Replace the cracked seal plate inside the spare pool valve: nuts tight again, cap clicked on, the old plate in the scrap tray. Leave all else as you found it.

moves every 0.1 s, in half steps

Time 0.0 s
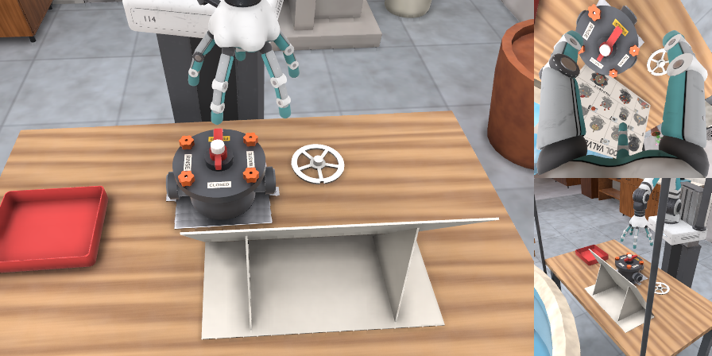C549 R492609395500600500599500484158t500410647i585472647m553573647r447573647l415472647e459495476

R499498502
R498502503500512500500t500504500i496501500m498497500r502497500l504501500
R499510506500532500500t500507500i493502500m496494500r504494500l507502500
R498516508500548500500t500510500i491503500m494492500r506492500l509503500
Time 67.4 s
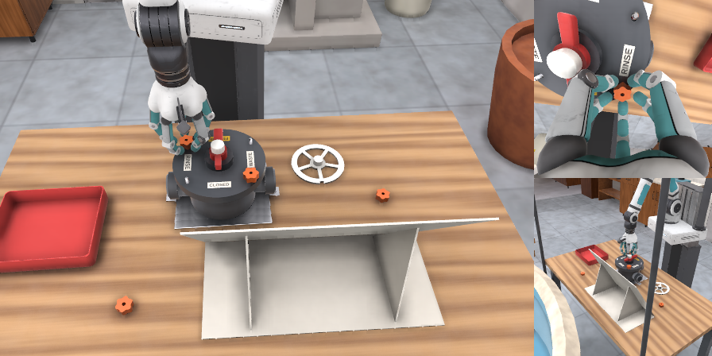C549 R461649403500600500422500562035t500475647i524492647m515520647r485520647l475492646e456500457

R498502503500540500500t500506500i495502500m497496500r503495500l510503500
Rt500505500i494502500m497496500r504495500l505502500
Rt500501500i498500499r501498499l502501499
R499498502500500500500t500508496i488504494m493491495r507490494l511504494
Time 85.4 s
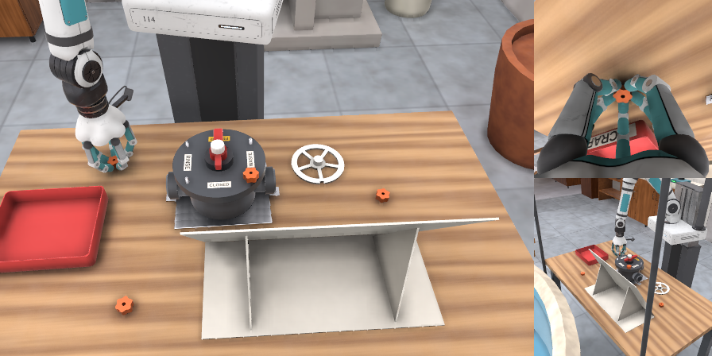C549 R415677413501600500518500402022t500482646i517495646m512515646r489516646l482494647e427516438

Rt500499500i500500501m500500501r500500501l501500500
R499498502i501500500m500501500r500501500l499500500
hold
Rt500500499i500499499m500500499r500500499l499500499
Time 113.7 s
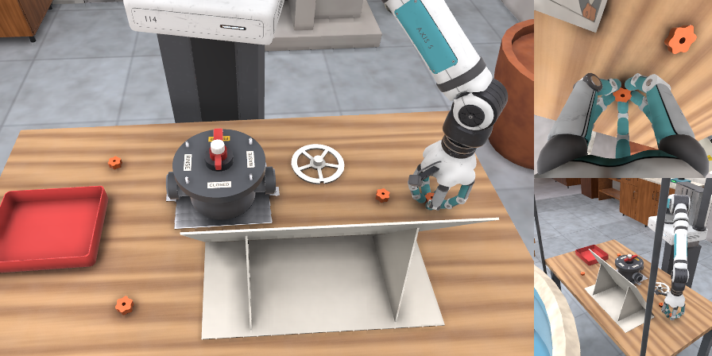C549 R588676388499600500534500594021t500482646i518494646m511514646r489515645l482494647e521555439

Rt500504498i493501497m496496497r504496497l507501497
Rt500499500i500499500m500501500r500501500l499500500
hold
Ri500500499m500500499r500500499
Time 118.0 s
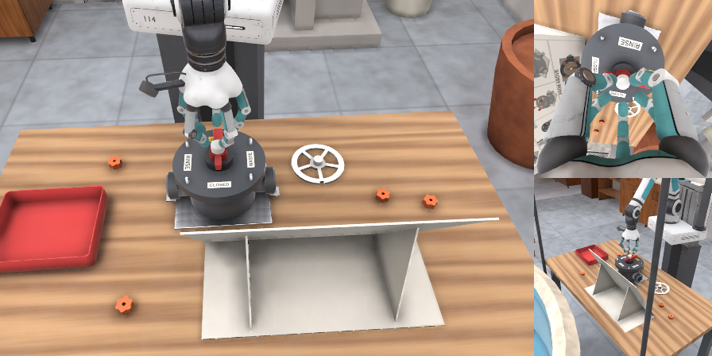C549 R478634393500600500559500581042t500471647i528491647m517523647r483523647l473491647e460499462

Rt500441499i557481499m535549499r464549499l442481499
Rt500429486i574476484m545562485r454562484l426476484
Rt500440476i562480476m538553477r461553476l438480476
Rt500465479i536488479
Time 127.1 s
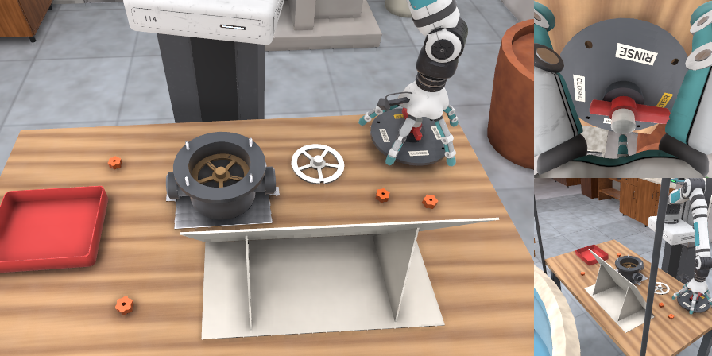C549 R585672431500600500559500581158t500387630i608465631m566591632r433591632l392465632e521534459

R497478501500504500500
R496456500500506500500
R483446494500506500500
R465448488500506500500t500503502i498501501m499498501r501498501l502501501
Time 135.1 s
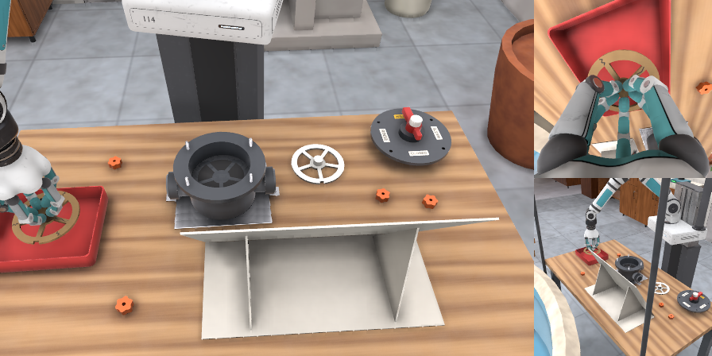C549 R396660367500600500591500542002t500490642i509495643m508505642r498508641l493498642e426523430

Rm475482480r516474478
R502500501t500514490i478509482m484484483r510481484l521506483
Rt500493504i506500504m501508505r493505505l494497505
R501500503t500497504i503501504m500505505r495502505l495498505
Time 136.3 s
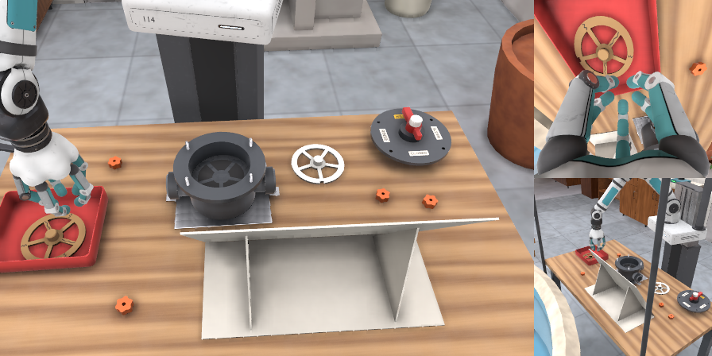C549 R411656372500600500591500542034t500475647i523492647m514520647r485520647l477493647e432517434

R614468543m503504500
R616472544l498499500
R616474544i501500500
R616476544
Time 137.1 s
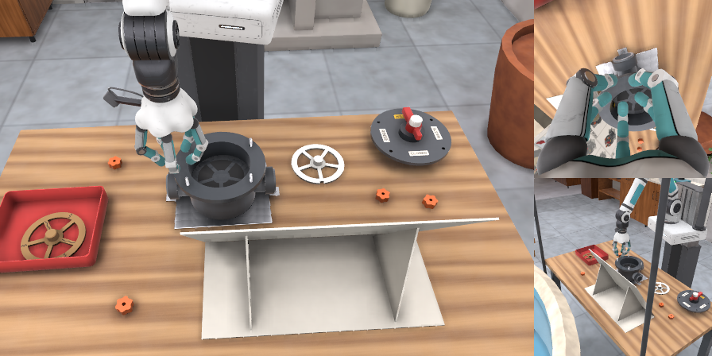C549 R461646390499600499591501541039t500473647i526492646m516522647r484522647l474492647e455503451

R616486544
R617488545
R617490545
R617494545
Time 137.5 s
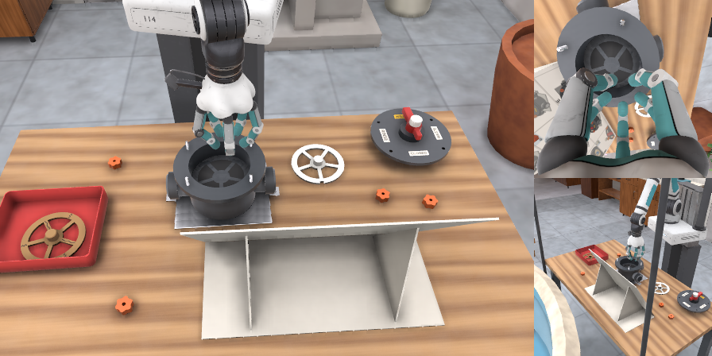C549 R486644400499600499591501542039t500473647i526492646m516522647r484522647l474492647e464501458

R617498545
R619502544
R619508544
R616520544
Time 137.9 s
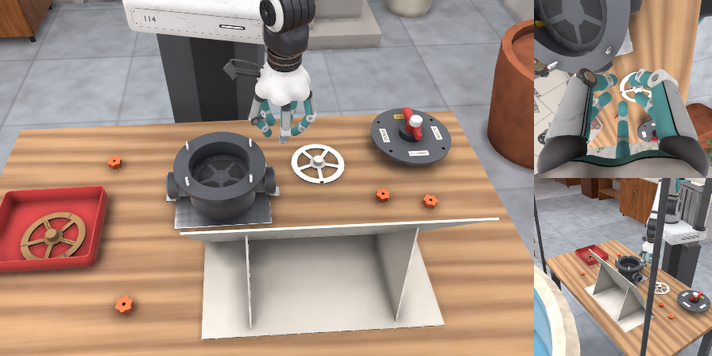C549 R508645408499600499591501542039t500473647i526492646m516522647r484522647l474492647e473502460

R612532542
R596548535
R572562525
R542562516
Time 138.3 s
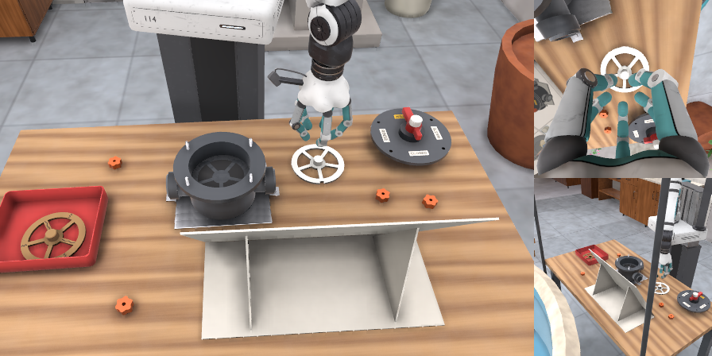C549 R530656416499600500591501542039t500473647i526492646m516522647r484522647l474492647e487508456

R519552507
R503532502
hold
hold
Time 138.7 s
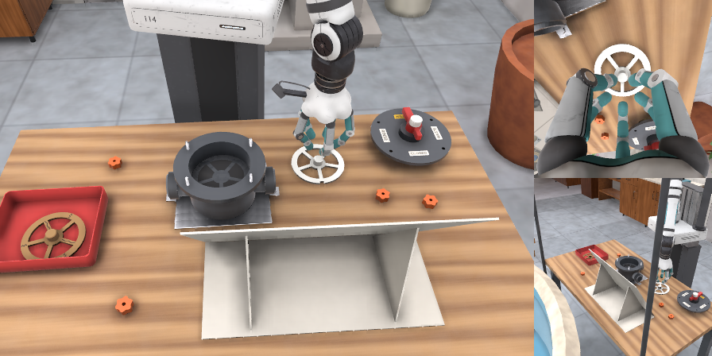C549 R531662416500600500591500542039t500473647i526492646m516522647r484522647l474492647e492512453

R499500502
Rt500501500i499500500m499499500r501499500l501500500
R500512500
R500530500
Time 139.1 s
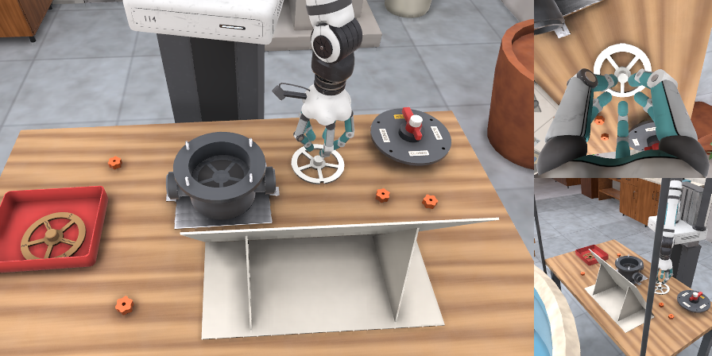C549 R531664416500600500591500542038t500474647i525492646m516522647r484522647l474492647e493513452

R497544501
R497548501
R497542501
R499532502t500501500r501499500l501501500
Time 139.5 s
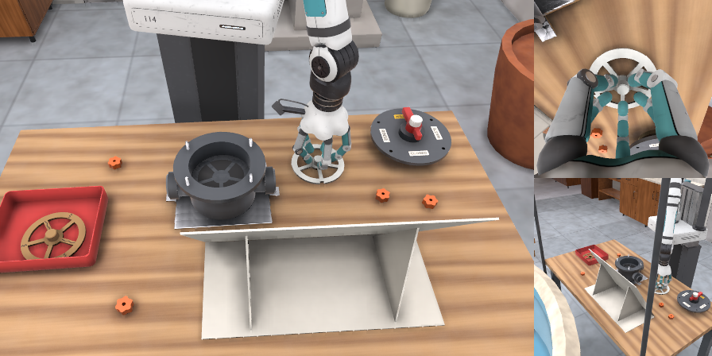C549 R531674416500600500591500542037t500474647i525492646m516521647r484521647l475492647e498519447

R499518502t500505500i497501500m497497500r503496500l505502500
R499508502t500508500i493502500m495494500r505494500l508503500
R497504501t500510500i490503500m494491500r506492500l510503500
Rt500506500i489504500m494491500r503495500l506502500
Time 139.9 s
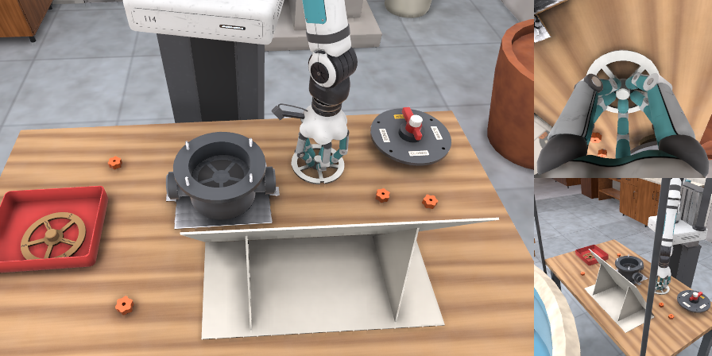C549 R531676416500600500591500542021t500482647i518494647m511515647r489515647l483494647e500521446

R499498502t500506500i495502500m497495500r503495500l506502500
Rt500503498i497501498m498497498r502497498l504501498
Rt500512492i486505490m491487490r510487490l517505489
Rt500520487i475508482m484478481r516478481l527508480
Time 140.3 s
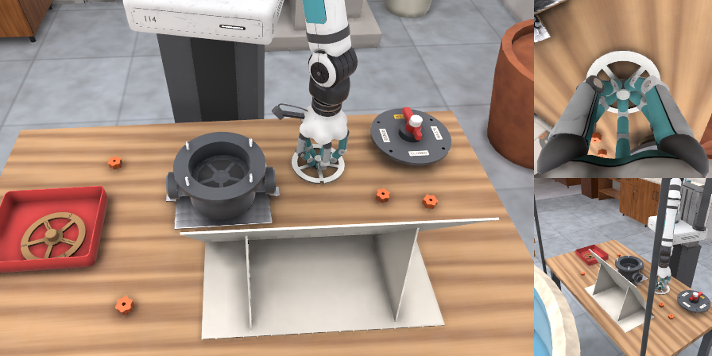C549 R531676416500600500591500542017t500484646i516495646m510514647r490513646l485495647e500521446

hold
Rt500516491i479507486m487481485r513482486l521507486
hold
R497496501
hold
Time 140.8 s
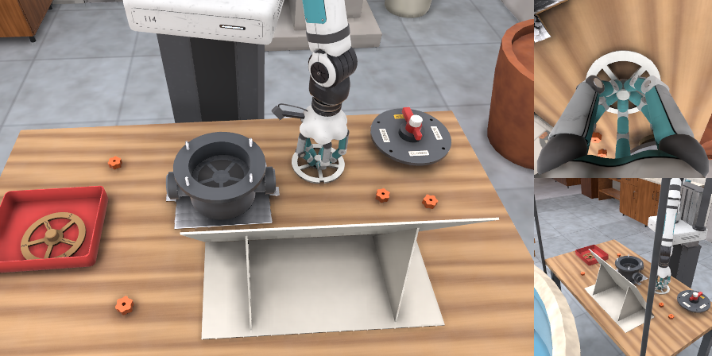C549 R531676416500600500591500542016t500484646i516495646m509513646r491513646l485495646e500521446

hold
hold
R496478502
R495454501
R484422495
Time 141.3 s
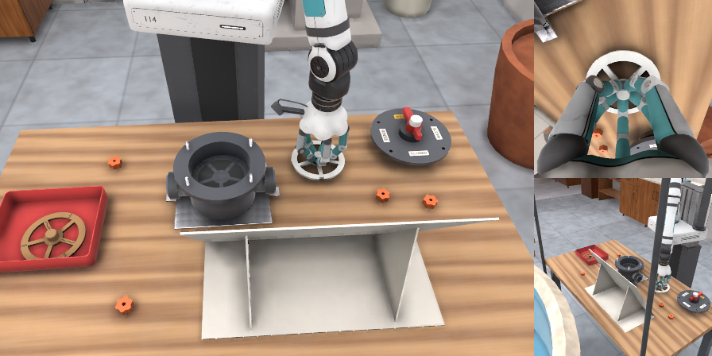C549 R531671416500600500591500542016t500484646i516495646m509513646r491513646l485495646e497518448

R471402490
R451396480t500517490i477507485m486479484r514482486l523507485
R432404473t500520488i475508482m485477481r516479483l525508482
R417418466t500522486i472509479m483475478r518477480l528509479
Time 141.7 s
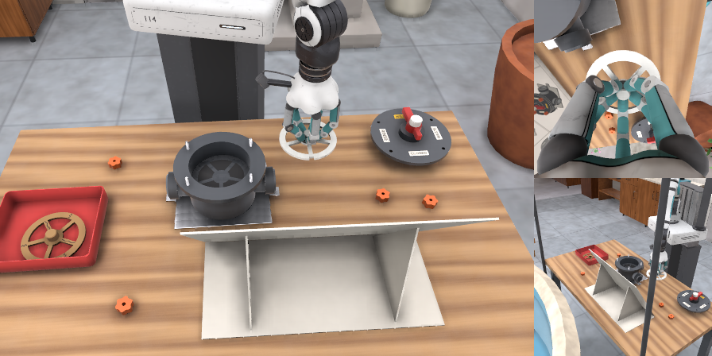C549 R521651412501600500591500542016t500484646i516495646m509513646r491513646l485495646e482505457

R406430462i471509478m482474477r518476479l529509478
R397446458501502503500
R392460454
R388476453
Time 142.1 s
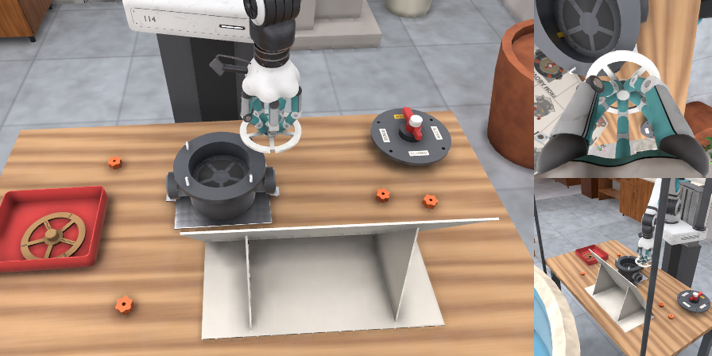C549 R500639403500600500591500541016t500484646i515495646m509513646r491513646l486495646e468500462

R390490454
R403512460
R424530468
R453542481499502502500
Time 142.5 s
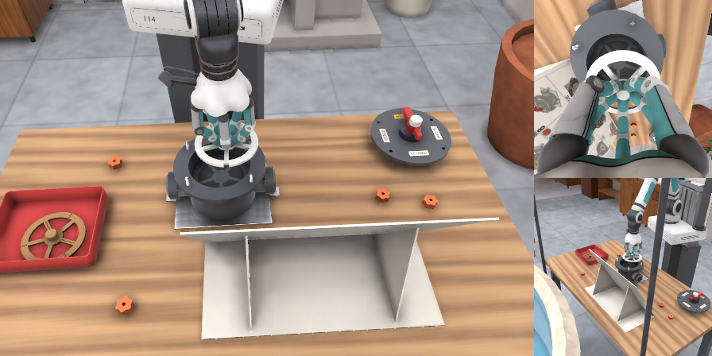C549 R480641394500600500591500541016t500484646i515495646m509513646r491513646l486495646e462500458

R479548492
R493546500
R496536502
R496520502t500520487i474509481m485476480r517479482l526508481
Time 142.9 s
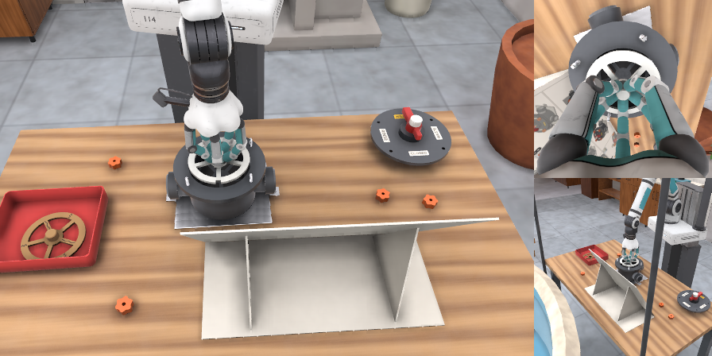C549 R478650393500600500592500540016t500484646i515495646m509513646r491513646l486495646e463504450

Rt500516490i479507486m488480485r513484487l521506486
R499498502t500516491
hold
hold
R499502502500498500500
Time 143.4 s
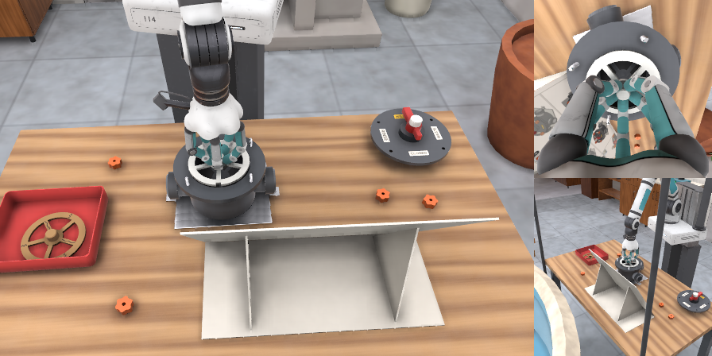C549 R478651393500600500592500540016t500484646i516494646m510513646r491513646l485495646e464504449

R501508503500496500500
R501510503
R499508502498498499500
R497508501
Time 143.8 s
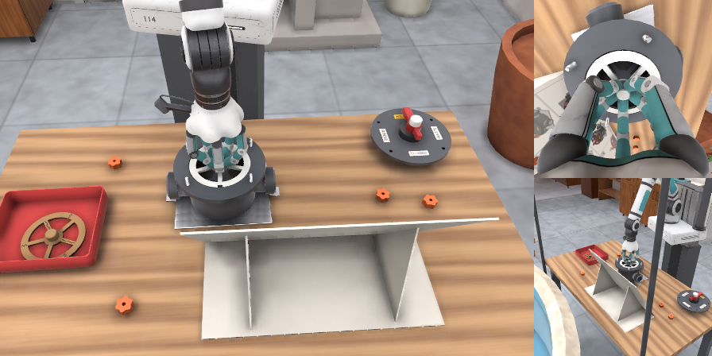C549 R478653393500600500591500542016t500484646i516494646m510513646r491513646l485495646e464505448

R499510502
R499510502
R499508502
R498508503
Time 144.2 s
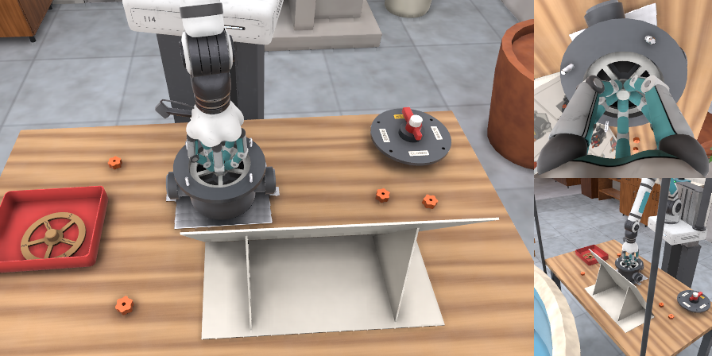C549 R478655393500600499591500542016t500484646i516494646m510513646r491513646l485495646e465506446

R498508503
R499510502
R499510502
R499508502
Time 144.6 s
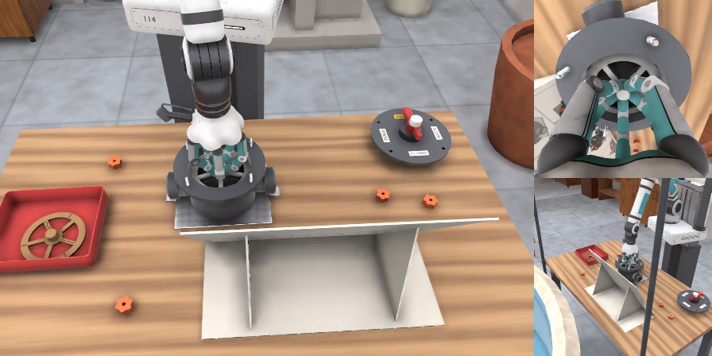C549 R478658393500600499591500542016t500484646i516494646m510513646r491513646l485495646e465508444

R498508503
R499508502
R497510501
R497508501
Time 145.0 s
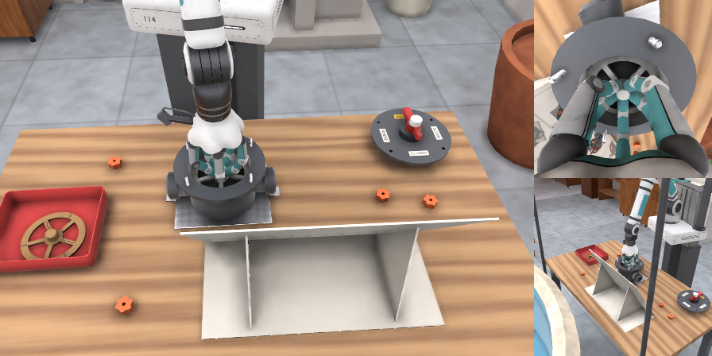C549 R478660393500600499591500542016t500484646i516494646m510513646r491513646l485495646e466509442

R499506502
hold
R498500503
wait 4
Rt500509496i489504494m494489494r507492495l511503494
R499498502t500501500i499500500m500499500r500499500l501500500
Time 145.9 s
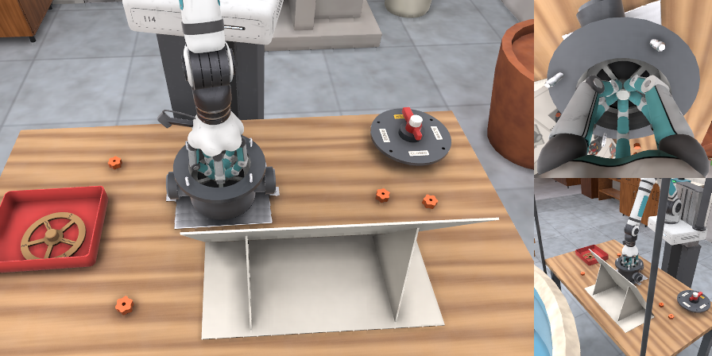C549 R478661393500600499591500542017t500484647i516494646m510513647r491513646l485495646e466509441

Rt500499500i501500500m500501500r500501500l499500500
Rr500500499
Rt500499499i500500499m500500499r500500499l500500499
Ri501500499m501501499r500501499l499500499
Rt500495499i504499499m503504499r497504499l495498499
Rt500491500i509497500m506508500r494508500l490497500
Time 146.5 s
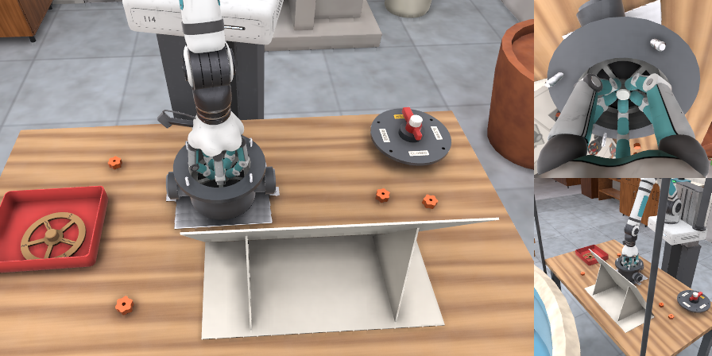C549 R478661393500600499591500542023t500481646i519494646m512516646r489515646l482494646e466509441

Rt500491500
Ri505499501m503504501l494498501
hold
hold
hold
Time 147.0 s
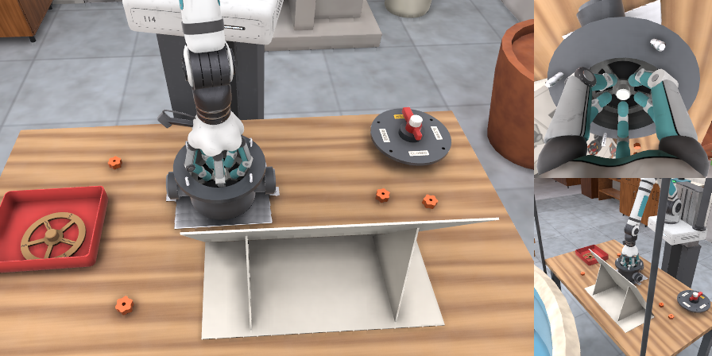C549 R478661393500600499591500542039t500473646i526492647m516522647r484523646l474492647e466509441

Rt500501500
hold
Rm501501500
hold
R499486502
R499466502
R499448502
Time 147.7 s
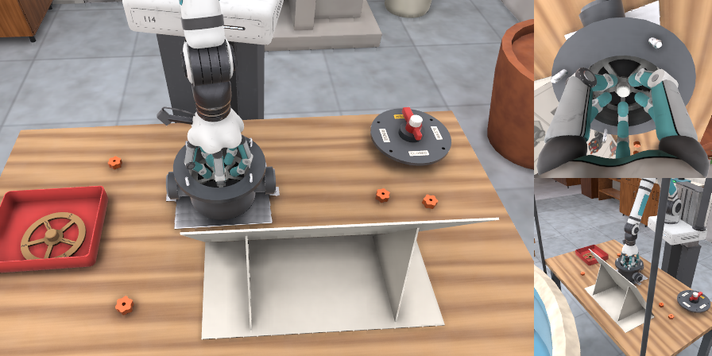C549 R478658393500600499591500542040t500473646i526492647m517523647r484523646l474492647e465508444

R501440503
R514444508t500496500i504499500m502503500r498503500l496499500
R533456515t500492500i507497500m504506500r496506500l493497500
R550470521t500489500i510497500m506508500r494508500l490497500
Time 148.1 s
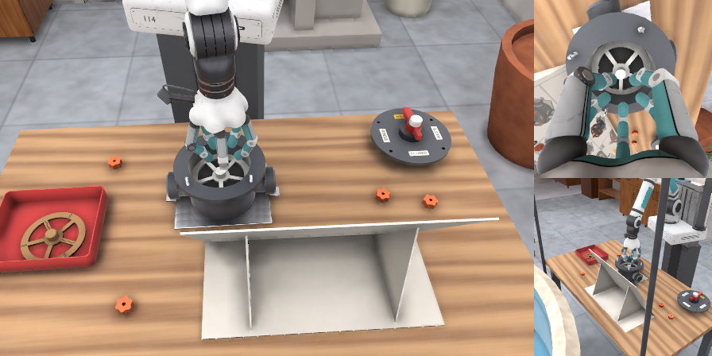C549 R481647394500600499591501542046t500469646i529491647m518525647r482525646l471491647e464503453

R563478524t500489500i511496500m506509500r493509500l489496500
R571484526t500489500i512496500m507509500r493510500l489496500
R572486527t500489500i512496500m507510500r493510500l489496500
R570490528t500489500i512496500m507510500r493510500l489496500
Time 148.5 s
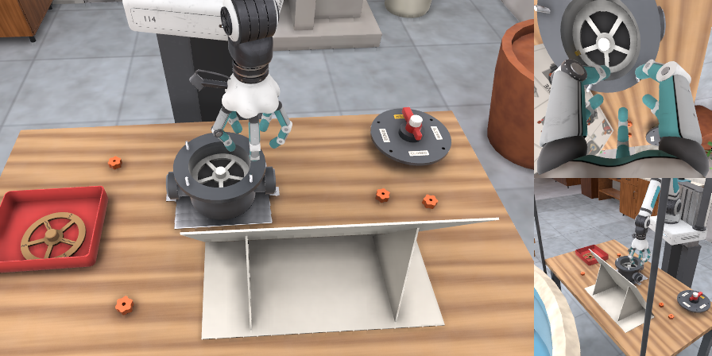C549 R496643399499600499591501542073t500455646i542486647m526535647r474536646l458486647e469501458

R570492528501500498500t500489500i511496500m507510500r493510500l488496500
R571492526t500489500i511496500m507510500r493510500l488496500
R572492527t500489500i511496500m507510500r493510500l488496500
R571494529t500488500i511497500m507510500r493509500l489497500
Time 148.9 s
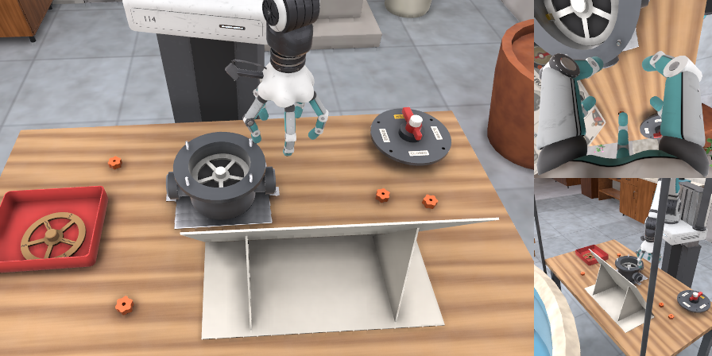C549 R512642405499600499591501542101t500442646i555482647m534547647r466547646l445482647e474502460

R572496527t500488500i512497500m507509500r493509500l489497500
R571496526t500489500i512497500m507509500r493509500l489497500
R570498528t500489500i511496500m507509500r493510500l489496500
R572498527t500489500i511496500m507510500r493510500l489496500
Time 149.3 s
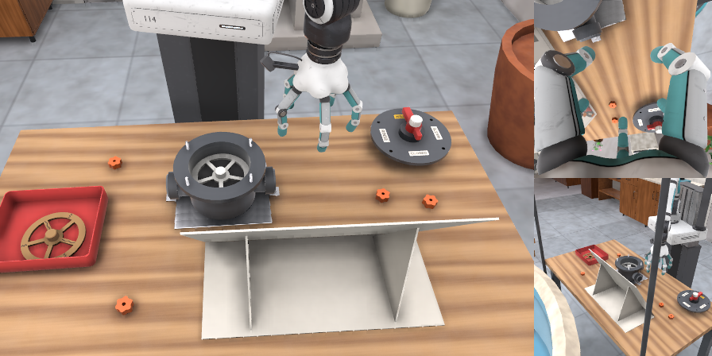C549 R527642410499600499591501542129t500427647i569478647m542558647r458558647l431478647e480503461

R572498527t500489500i511496500m507510500r493510500l489496500
R571498526t500491501i511496500m507509500r493509500l489496500
R571500526t500492500i511497499m507509499r493509499l489497499
R572500527t500489497i510497497m506509497r494508497l490497497
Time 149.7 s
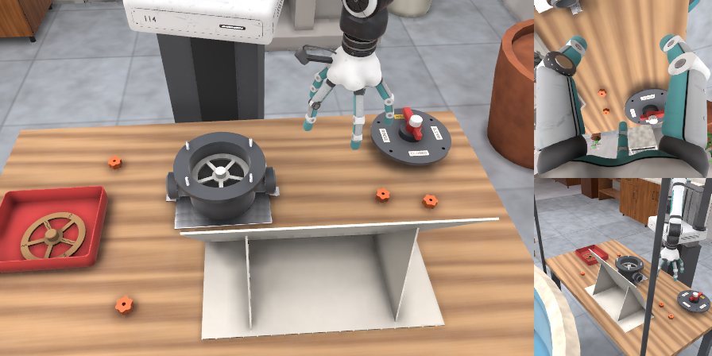C549 R543642416499600499591501542158t500414647i583473647m552571647r449571646l417473647e488506461

R572502527t500486495i510497495m506509495r494509496l490497495
R570502528t500486493i510496493m506509493r493509494l489497493
R571504526t500487492i511496492m507509492r493510492l489496492
R571504526t500489492i512496492m507510492r493509492l488496492
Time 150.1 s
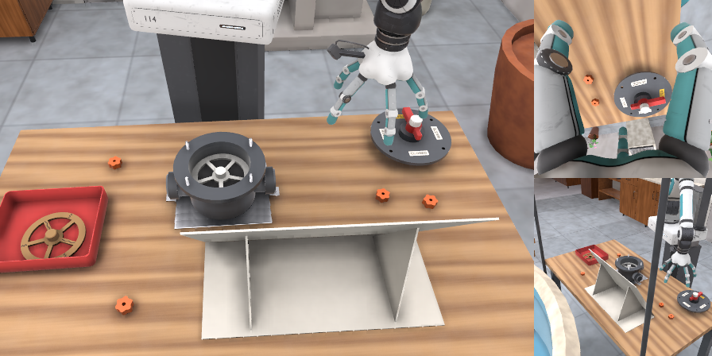C549 R557642421499600499591501542158t500400641i593470642m558579642r442580642l407470642e496510462

R571506526t500490492i512496492m508510492r493510492l488496492
R571508526t500493494i510497494m506508494r494508494l490497494
R571510526t500496496r496505496l494498496
R568516527
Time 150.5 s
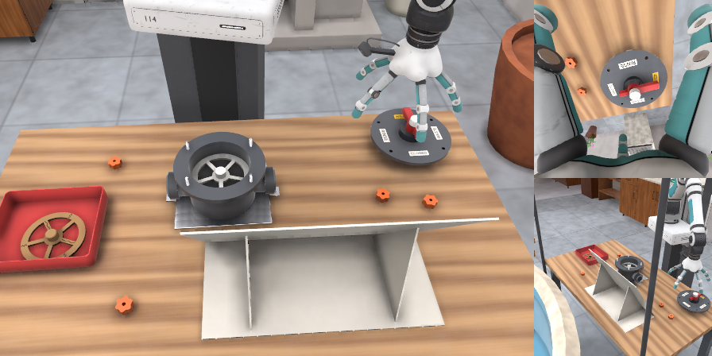C549 R574645427499600499591501542158t500388632i608465632m566591633r434591633l393465633e505516463

R564520525
R549526520
R528528512
R509522505
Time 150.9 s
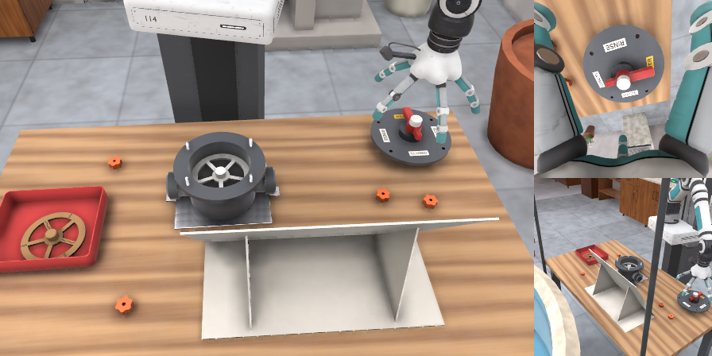C549 R585649431499600499591501542158t500387631i608465632m567591632r433592632l392465632e513522463

hold
hold
hold
R500498500
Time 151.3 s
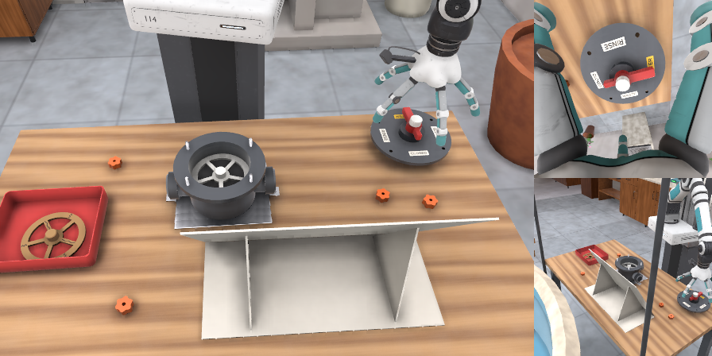C549 R585651431500600500591500542158t500387631i608465632m567591632r433592632l392465632e513523463

R500508500
R497522501
R497544501
R497564501
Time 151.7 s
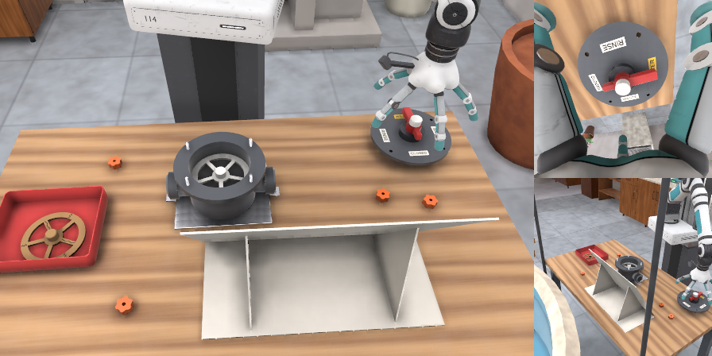C549 R585656431500600500591500542158t500387631i608465632m567591632r433592632l392465632e516525462

R497570501
R497560501
R497544501
R497530501
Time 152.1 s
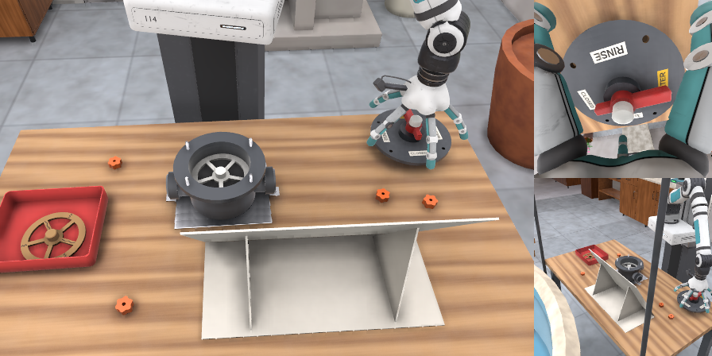C549 R585670431500600500591500542158t500387631i608465632m567591632r433592632l392465632e521533460

R500518500t500505504i498501501m498498501r502498501l503501501
R499510502t500509507i494502503m496495504r504494504l507502504
Rt500511508i491503505m494492506r506492506l509503506
R497500501t500511508i490503507m494491507r507491507l510503507
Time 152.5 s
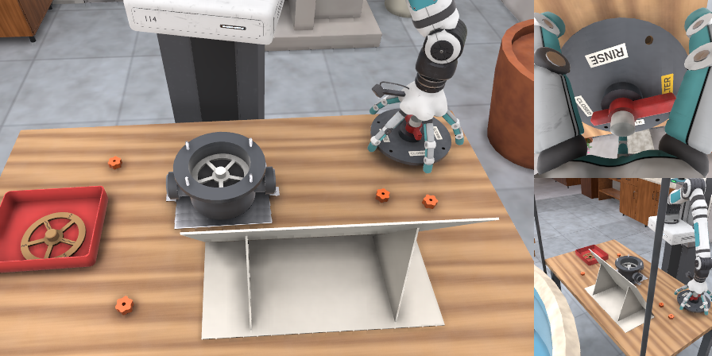C549 R585673431500600500591500542158t500395637i603467635m563587635r437587635l398467635e522535459

Rt500511508i489503508m494492507r507491508l511504508
Rt500510507i489503508m494492507r507491508l511504508
Rt500497498i489504507m497497503r500500501
Rt500506501i493503503m494492504r505493503l508502503
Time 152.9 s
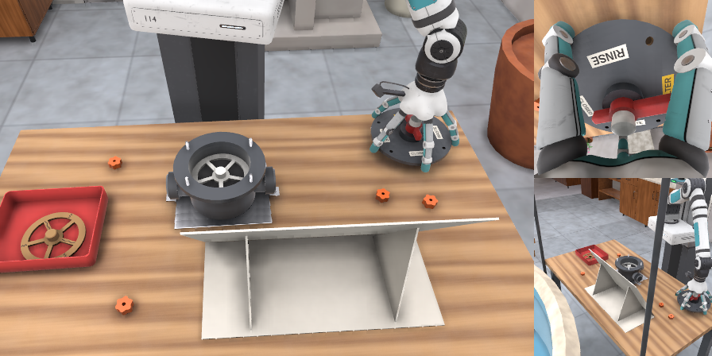C549 R585672431500600499591500542158t500400642i595469641m559582641r441582641l404469641e522535459

Rt500519506i476508508m484477509r516478509l526508508
Rt500532509i458514510m473463510r527463510l544514510
Rt500534509i453516509m471460509r529460509l548516509
R497492501t500534509l548515509
R496476500
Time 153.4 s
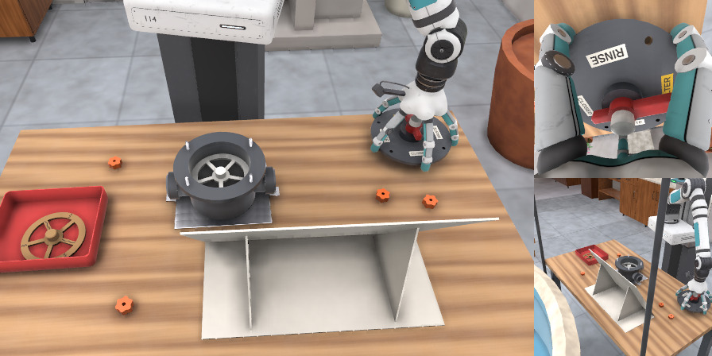C549 R585672431500600499591500542158t500403642i592470642m557578642r443579641l406470641e522534459

R480456495i455515509
R457442486l548514509
R434436478
R419440472
